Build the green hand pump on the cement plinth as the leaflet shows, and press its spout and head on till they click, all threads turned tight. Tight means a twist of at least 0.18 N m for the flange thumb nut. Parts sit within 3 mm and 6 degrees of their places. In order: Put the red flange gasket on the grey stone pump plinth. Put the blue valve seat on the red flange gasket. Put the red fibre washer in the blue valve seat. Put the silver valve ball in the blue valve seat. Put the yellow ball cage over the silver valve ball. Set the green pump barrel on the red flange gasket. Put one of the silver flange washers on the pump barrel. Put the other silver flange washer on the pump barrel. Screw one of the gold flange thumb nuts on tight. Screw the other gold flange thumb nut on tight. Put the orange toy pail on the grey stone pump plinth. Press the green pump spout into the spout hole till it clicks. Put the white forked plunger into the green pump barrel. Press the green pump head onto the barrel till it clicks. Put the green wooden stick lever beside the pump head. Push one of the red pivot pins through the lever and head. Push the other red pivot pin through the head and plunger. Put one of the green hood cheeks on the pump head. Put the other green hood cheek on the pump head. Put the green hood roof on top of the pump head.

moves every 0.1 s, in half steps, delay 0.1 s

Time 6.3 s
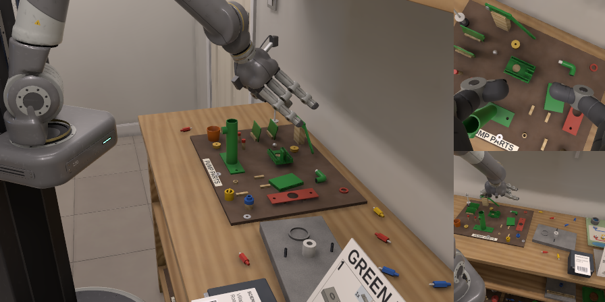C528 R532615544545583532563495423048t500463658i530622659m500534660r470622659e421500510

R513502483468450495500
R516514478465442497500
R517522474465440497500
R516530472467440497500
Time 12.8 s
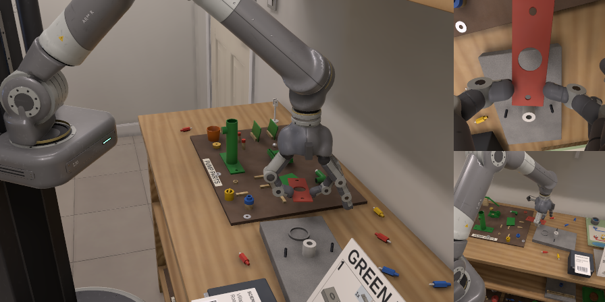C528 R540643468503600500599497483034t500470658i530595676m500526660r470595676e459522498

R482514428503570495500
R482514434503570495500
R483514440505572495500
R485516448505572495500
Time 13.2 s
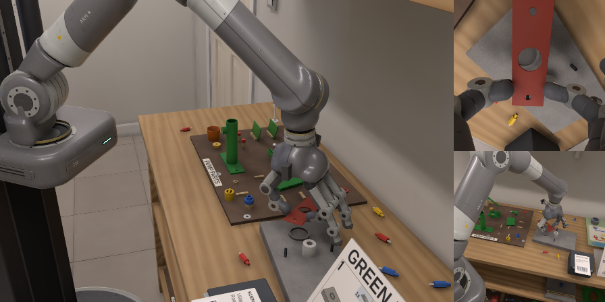C528 R536646453507600500575495434034t500470658i530595676m500526660r470595676e460523495

R488518455505570495500
R490518465505570495500
R492518473507566494500
R494520483505550495500
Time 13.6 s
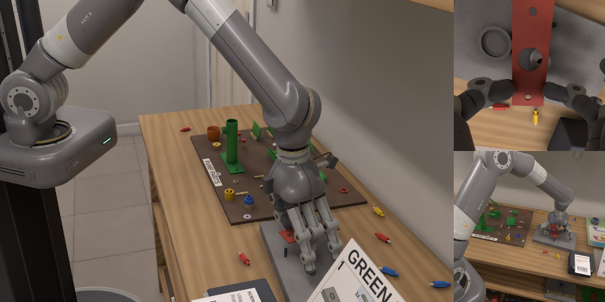C528 R534650445510599501531497405034t500470658i530595676m500526660r470595676e463526494

R498518490503532497500
R499510496502516498500
hold
hold
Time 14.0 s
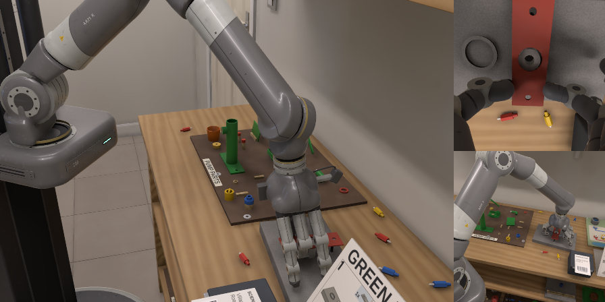C528 R534653443512599500515499401034t500470658i530595676m500526660r470595676e464527494

hold
R498504502500500502500
R497506503
R498512502
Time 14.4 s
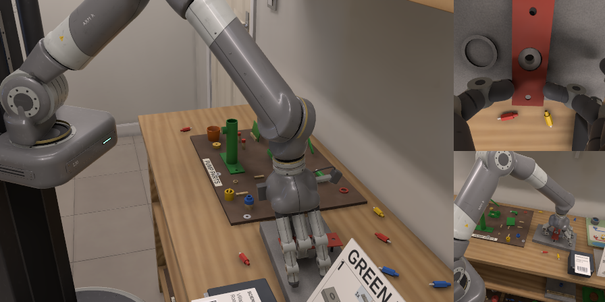C528 R534653443511599501515499401034t500470658i530595676m500526660r470595676e464527495

R500518500
R500522500494500499500
R500522502487502499500
R499520504489502498500
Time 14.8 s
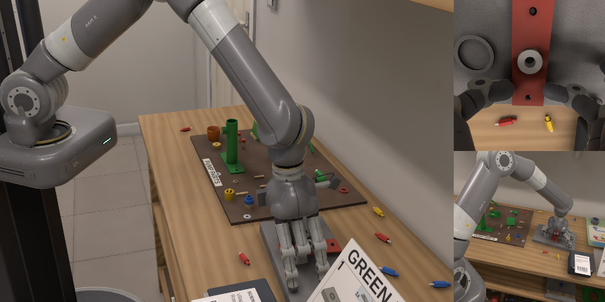C528 R534658443512599496514494401034t500470658i530595676m500527660r470595676e466529497

R498518502491500498500
hold
hold
hold
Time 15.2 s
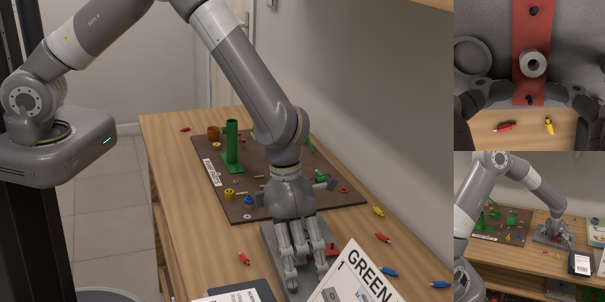C528 R534659444513599491514489402034t500470658i530595676m500527660r470596676e466529500

Rt500503499m500495499r500499500
Rt500501500m500499500r500499500
Rt500498500m500502500r500500501
Rt500497500m500503500r500500501
Rt500495500m500505500
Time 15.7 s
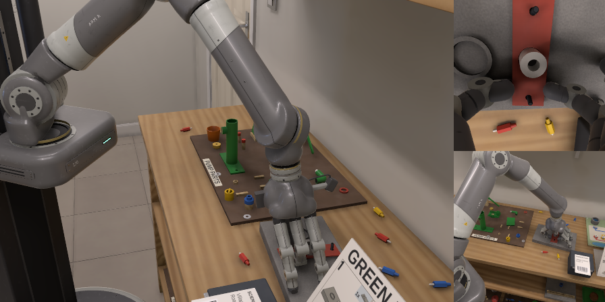C528 R534660444513599491514489402034t500470658i530595676m500527661r470598675e466529500

Rt500494500i500508496m500506500r500504498
Ri500516492r500517489
Rt500497500i500522487r500519488
Rt500499500i500519488r500518487
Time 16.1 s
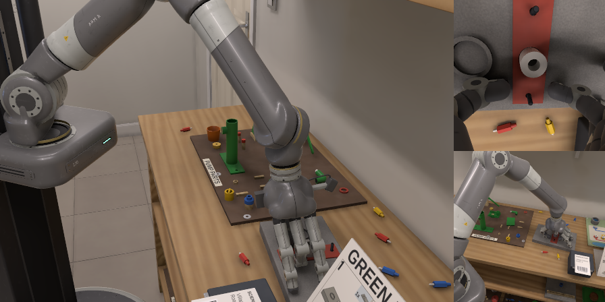C528 R533660444513599491514489402045t500464658i530606671m500533661r470607670e466529499

Ri500514490r500514489
R498492502i500508493
R495474507500502500500i500504496
R490462521502506502500t500504500m500496499
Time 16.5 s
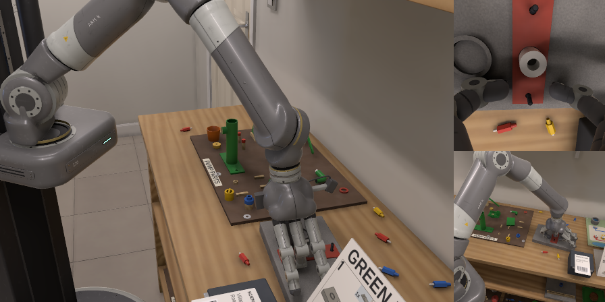C528 R533659444513599492514490401047t500464658i530621660m500534661r470623658e465528500

R482462541505510503500
R476470567505516505500m500494500e476474550
R470476586505520505500t500506500m500495500e473474563
R463482604506522507500t500502499m500498499
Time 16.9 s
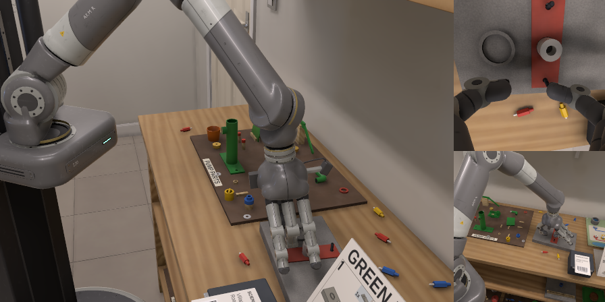C528 R529651455510599494504494400039t500467658i530620661m500529660r470624657e459521509

R461484613506522507500t500504499i500502498m500496498r500496504
R461488613506522507500t500499500i500505496m500499500r500501500
R464492606506522509500t500501500i500504497m500497500r500498501
R469498591506522509500t500502500i500506495m500500501r500502498
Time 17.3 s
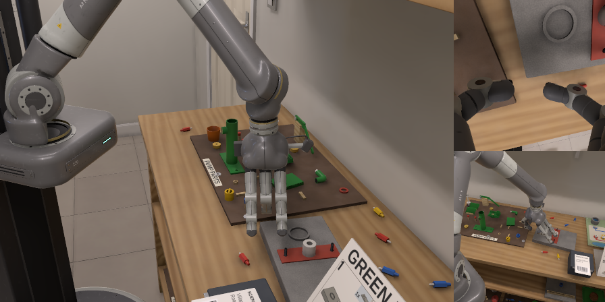C528 R519648479505600497487497401033t500470658i530620661m500526659r470624658e450516522

R473506575506520507500t500501500i500503497m500498500r500501499
R480516558505514505500t500502500i500502498m500501501r500504496
R488524537503508503500t500501500r500505496
R494522518503504503500i500503497
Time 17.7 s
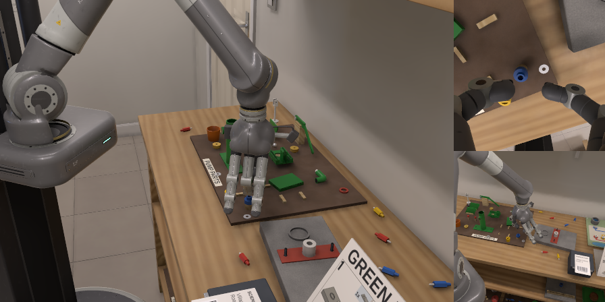C528 R514650494501600500474500403031t500471658i530622659m500525660r470621660e447516529

hold
R500500500500500500500r500501499
Ri500504496
hold
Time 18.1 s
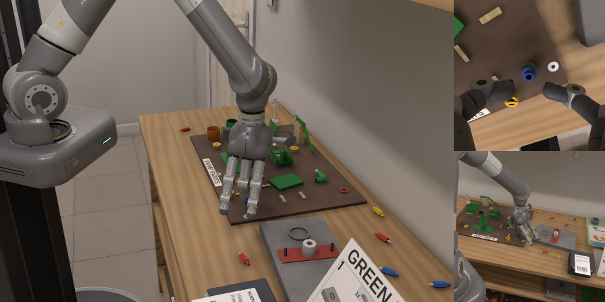C528 R513652496500600500473500404031t500471658i530622660m500526660r470625657e448517529

R500510498
R498526498
R498538500
R500540500
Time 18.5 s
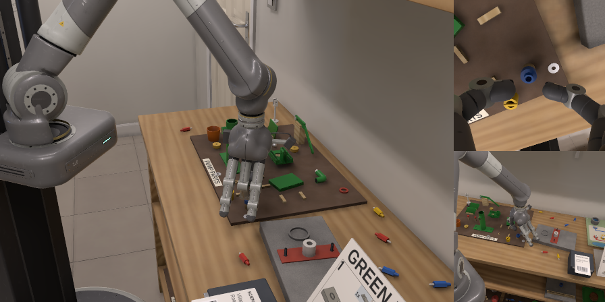C528 R513656496499600500473500404031t500471658i530622659m500526660r470625657e451519529

R500536500
R500528500500500498500
R500516500t500505500i500503497m500495500
hold
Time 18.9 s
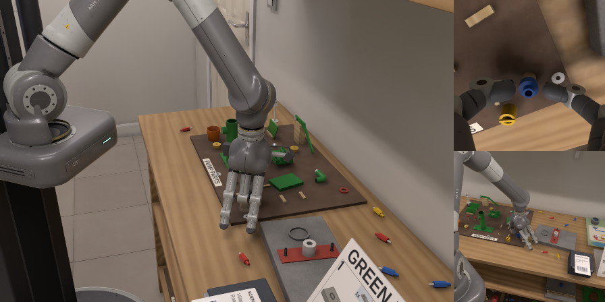C528 R513663496500600500473500404031t500472658i530622659m500526660r470625657e454522529

Rm500495500
R498500500t500503500i500503497m500495500
Rt500503500m500495500
Rt500499499m500498499
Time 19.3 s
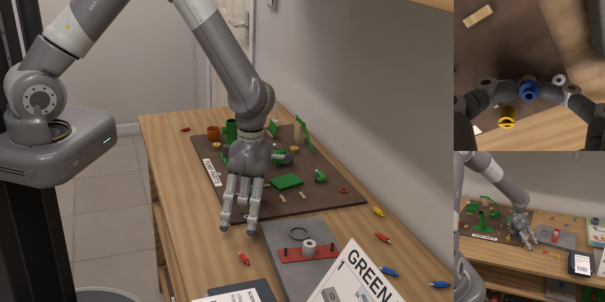C528 R513663496500600500473500404021t500476658i530621660m500521660r470625657e454522529

Rt500501498i500502498m500496497r500497503
R500500500t500503497i500498502m500492495r500493506
R500494500t500505498i500494505m500492496r500493506
R500486500t500506498i500492506m500491497r500492506
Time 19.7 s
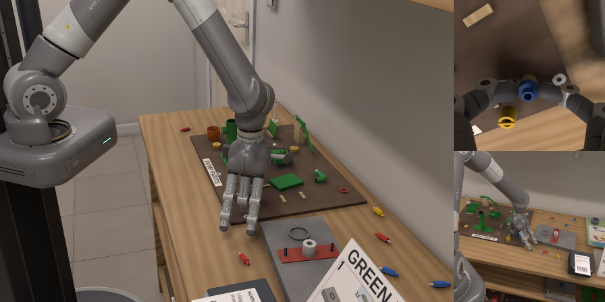C528 R513663496500600500473500404019t500476657i530619662m500519659r470621660e454522529

R500478500i500492506r500492506
R500474500i500493505r500492506
R500478500i500494504m500491496r500492505
Rr500492505
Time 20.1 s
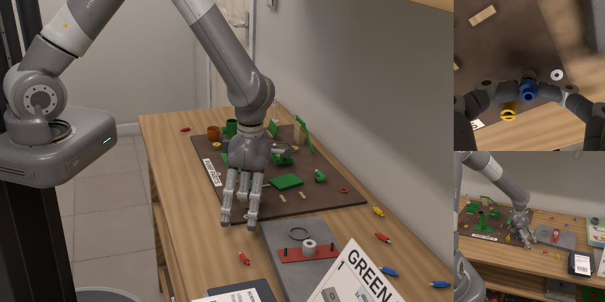C528 R513658496500600500473500404019t500477657i530610669m500519660r470612667e451519529

Ri500497502r500492505
Ri500497502r500492505
hold
R503490493
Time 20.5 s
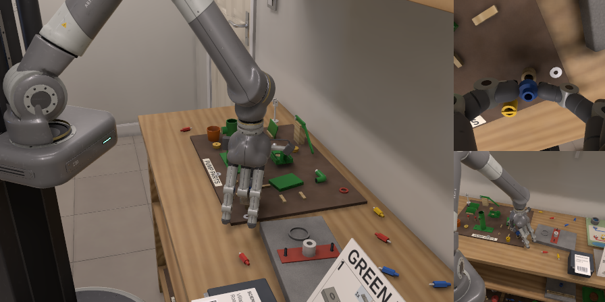C528 R513658496500600500473500404019t500477657i530606671m500518660r470602673e451519529

R509476484
R519468467500502500500
R531470446500504500500
R541476426500504500500
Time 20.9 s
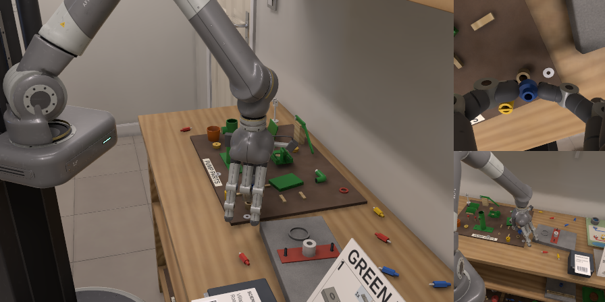C528 R516653490500600500472500404019t500477657i530605672m500518660r470600675e452519526

R549478407500506500500
R554482398500506500500
R557484394500506498500
R556486398498506498500
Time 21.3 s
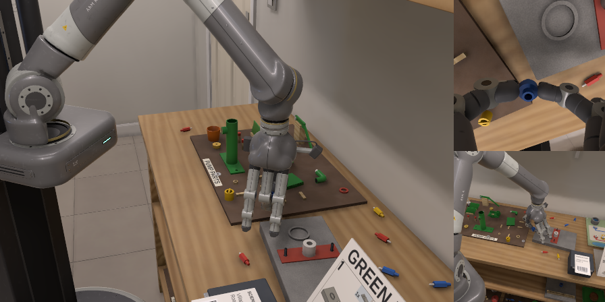C528 R528648470500600500468500405019t500477657i530605672m500518660r470600675e462525516

R549488407
R544496419500504498500
R536504431500506498500
R528514449
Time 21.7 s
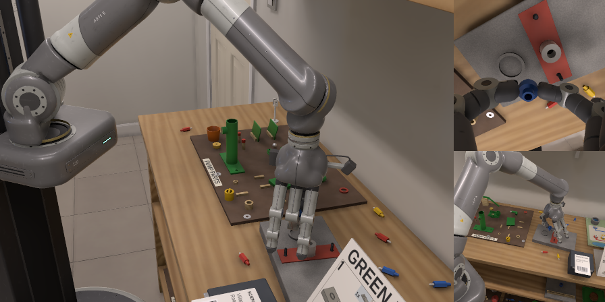C528 R538647450500600499465499406019t500477657i530605672m500518660r470600675e470534505

R518522469
R509520486
hold
R500502500
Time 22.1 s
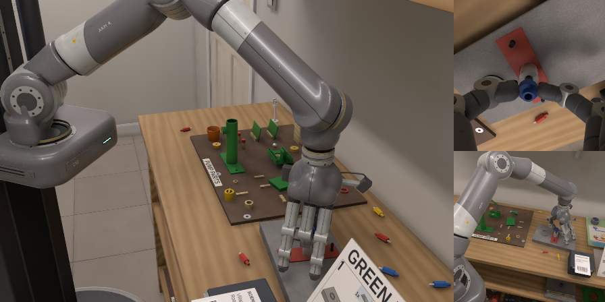C528 R542650444500600499464499407019t500477657i530605672m500518660r470600675e473538502

hold
R500500500
R500500500500502498500
R500502500498502498500
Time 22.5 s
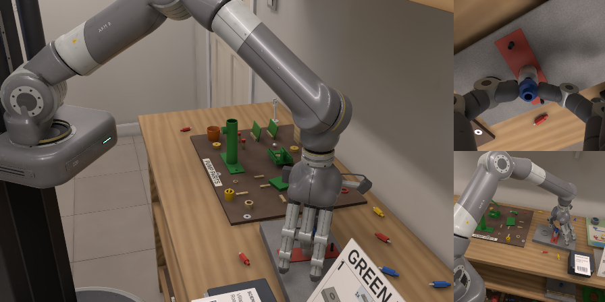C528 R542650444501600499464499407019t500477657i530605672m500518660r470600675e473538502

R500508500
R498516500
R498518500
R500518500
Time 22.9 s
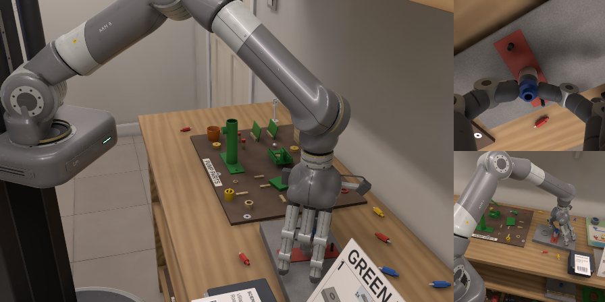C528 R542652444501600498463499407018t500477657i530605672m500518659r470600675e474539502

R500516500e507512505
R500508500
Rt500504500m500493498
Rt500505500
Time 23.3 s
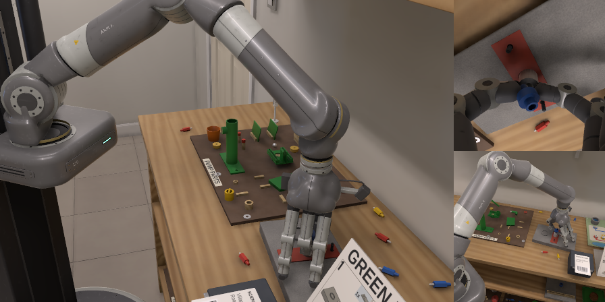C528 R542654444501600498463499407014t500478656i530605672m500516658r470600675e474540503

Rt500504500
Rt500504499
R500502500
R500500498501502504500
R499500494505502511500
R498502492507500515500
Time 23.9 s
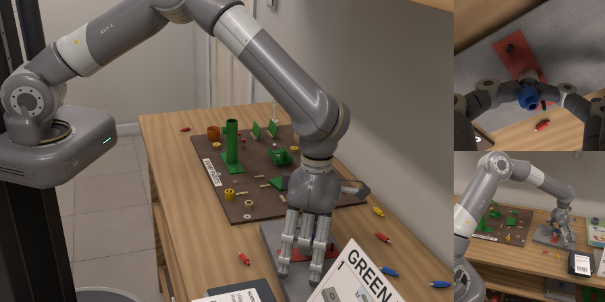C528 R542654444499600499462499407014t500479657i530605672m500516659r470600675e476542502

R498502492508500517500
R496502493505500513500
hold
R499504496500500502500
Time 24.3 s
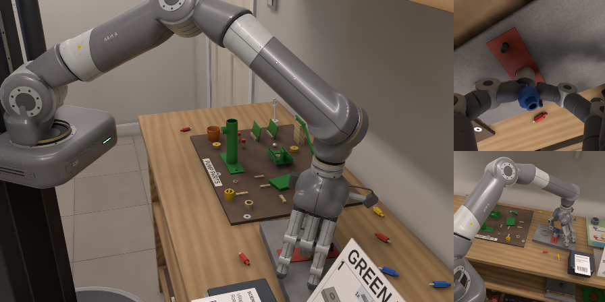C528 R542654443489599503463499407014t500479656i530605672m500516659r470600675e478547498

R500504498
hold
Rt500502499m500496498
R500502500t500500501m500499500
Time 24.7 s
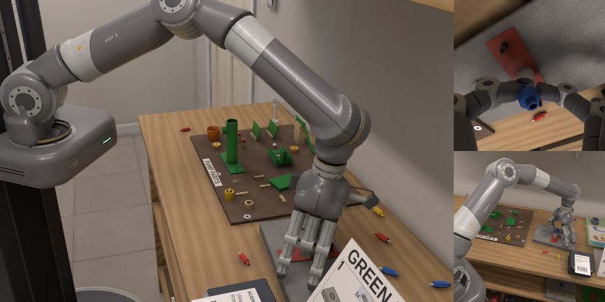C528 R541654443489599503463499407014t500479656i530605672m500516659r470600675e478547498

R500504502t500498500m500501500
R501502504t500497500m500503500
R501502504t500496500
R503500503
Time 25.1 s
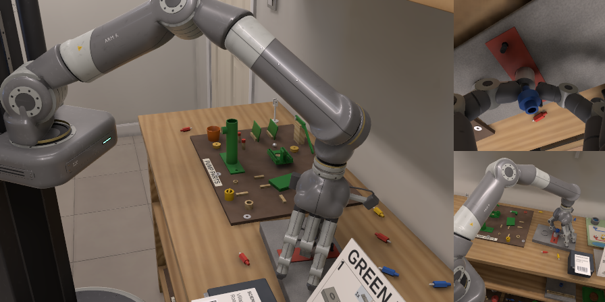C528 R541654444489599503462499407018t500478655i530605672m500519659r470600675e478547498

R503500503t500497501
R501498504
R500498502t500498501
Rt500499501i500504498m500502500r500504497
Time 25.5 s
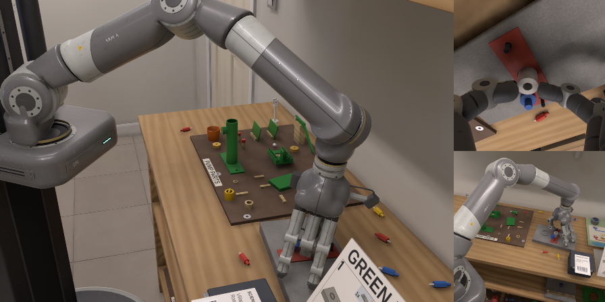C528 R542654444489599503462499407021t500475656i530605672m500520659r470600675e478547498

Rt500501501i500510493r500514491
Rt500501501r500519487
Rt500501501i500514489r500516489
Ri500513489r500512491
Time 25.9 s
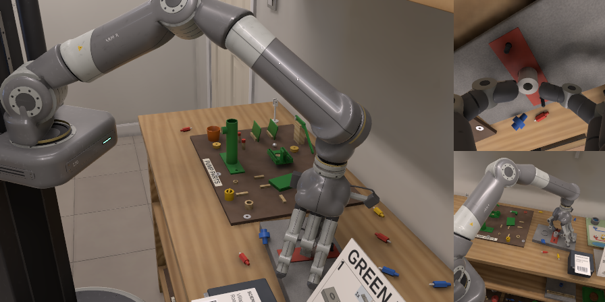C528 R542654444489599503462499407023t500475657i530612667m500521660r470616664e478547498

Ri500511491r500508494
Ri500508493m500501501
Ri500503497r500502498
Ri500505496
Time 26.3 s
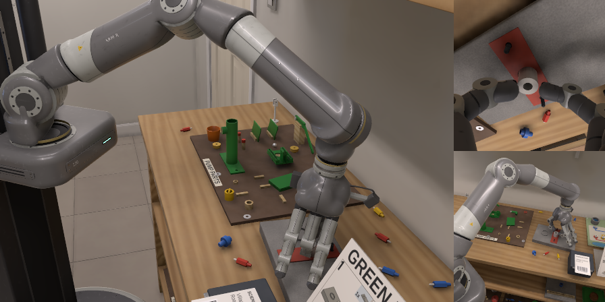C528 R542654444489599503462499407023t500475657i530622660m500522660r470623659e478547498

Rr500502498
Rr500504497
Ri500504496
Rr500502498
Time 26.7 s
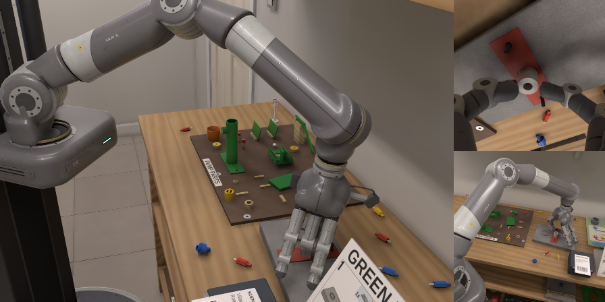C528 R542654444489599503462499407024t500475657i530623659m500522660r470624658e478547498

Ri500503497
Ri500504496
Ri500503497
hold
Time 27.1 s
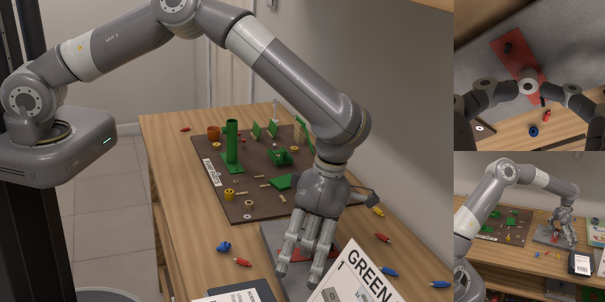C528 R542654444489599503462499407024t500475657i530622660m500522660r470625657e478547498

hold
hold
Ri500503497
hold
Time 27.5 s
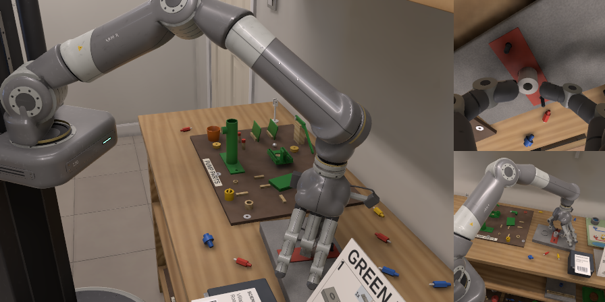C528 R542654444489599503462499407024t500475657i530621661m500522660r470625657e478547498

hold
Ri500503497
hold
Ri500503497
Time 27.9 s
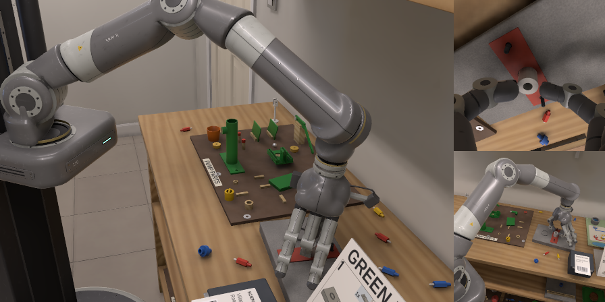C528 R542654444489599503462499407024t500475657i530619662m500522660r470625657e478547498

Ri500503497
Ri500503497
Ri500503497
hold
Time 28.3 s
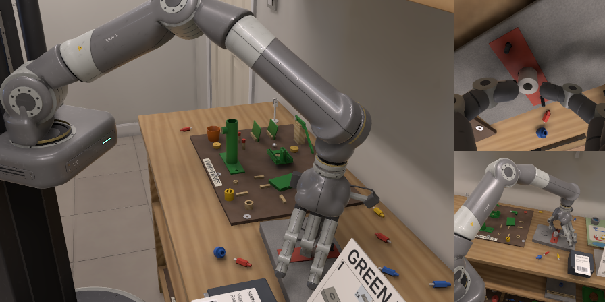C528 R542654444489599503462499407024t500475657i530617664m500522660r470625657e478547498

hold
hold
Ri500506495
hold
